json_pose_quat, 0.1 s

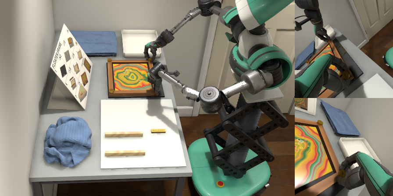R 483 -379 49, -1 1 -100, 60 -80 -1, 21, tips 16 28 125, 24 63 126, 6 65 126, -10 41 58, -22 41 52. L 486 -85 48, 0 1 -100, 14 99 1, 22, tips 14 -28 124, 25 -65 126, 6 -64 125, -9 -40 58, -22 -40 52. Base. Camera 820 1509 1300, -14 -76 -63, -99 12 7
{"right": {"position": [0.483, -0.379, 0.049], "rotation": [0.003, -0.949, -0.314, 0.002], "gripper": 0.021, "thumb": [0.016, 0.028, 0.125], "index": [0.024, 0.063, 0.126], "middle": [0.006, 0.065, 0.126], "ring": [-0.010, 0.041, 0.058], "little": [-0.022, 0.041, 0.052]}, "left": {"position": [0.486, -0.085, 0.048], "rotation": [0.000, 0.072, 0.997, 0.003], "gripper": 0.022, "thumb": [0.014, -0.028, 0.124], "index": [0.025, -0.065, 0.126], "middle": [0.006, -0.064, 0.125], "ring": [-0.009, -0.040, 0.058], "little": [-0.022, -0.040, 0.052]}, "base": [0.000, 0.000, 0.000]}

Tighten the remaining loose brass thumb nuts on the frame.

{"right": {"position": [0.481, -0.380, 0.049], "rotation": [0.003, -0.870, -0.493, 0.002], "gripper": 0.031, "thumb": [0.016, 0.022, 0.124], "index": [0.024, 0.070, 0.125], "middle": [0.006, 0.071, 0.125], "ring": [-0.010, 0.041, 0.060], "little": [-0.021, 0.041, 0.054]}, "left": {"position": [0.484, -0.086, 0.048], "rotation": [-0.001, -0.124, 0.992, -0.001], "gripper": 0.030, "thumb": [0.014, -0.023, 0.124], "index": [0.024, -0.072, 0.125], "middle": [0.006, -0.070, 0.125], "ring": [-0.009, -0.040, 0.060], "little": [-0.021, -0.040, 0.054]}}
